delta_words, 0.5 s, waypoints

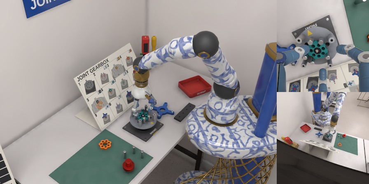R 10 1015 1150, 0 100 -1, -100 0 2, 63, tips 0 -39 147, 34 19 146, -34 20 146. Base. Camera 1148, 0 62 78, 100 0 0

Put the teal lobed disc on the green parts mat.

R right 9 down 15 away 22 tipaway 1 ccw 2 open 1t500500500i500500500m500500500 B500500500
